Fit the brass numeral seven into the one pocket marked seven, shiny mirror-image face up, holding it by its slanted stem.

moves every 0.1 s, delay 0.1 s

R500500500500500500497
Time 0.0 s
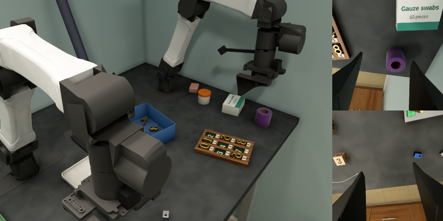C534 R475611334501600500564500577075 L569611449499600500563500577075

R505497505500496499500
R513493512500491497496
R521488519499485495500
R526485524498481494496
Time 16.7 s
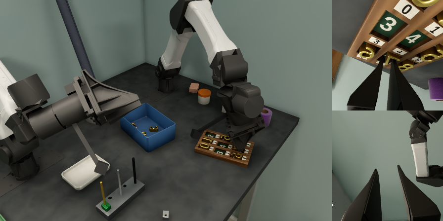C534 R491573372588470536502580561031 L561637408548588502501497600013

L491471507
L485463511500499500510
L480457513
L479457515500499500506
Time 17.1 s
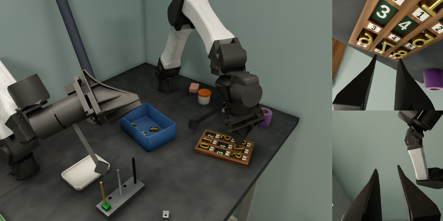C534 R491573372588470536502580561031 L558629410548588502501497600034

L481461514
L484468512
L490480508
hold
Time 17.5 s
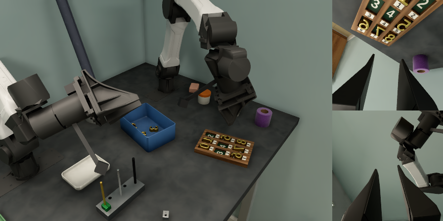C534 R491573372588470536502580560031 L551614415547588502500497600040

hold
hold
hold
hold
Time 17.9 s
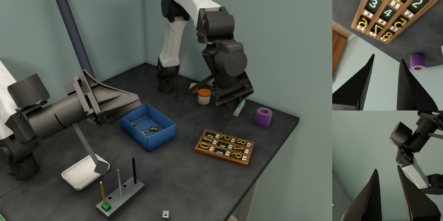C534 R491573372588470536502580560031 L550613415547588503501497600040

L500498501
hold
hold
hold
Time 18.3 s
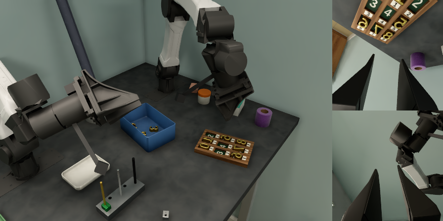C534 R491573372588470536502580560031 L550613415547588502500497600040

hold
hold
hold
hold
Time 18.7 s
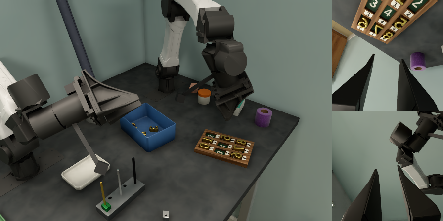C534 R491573372588470536502580560031 L550613415547588502500497600040

done
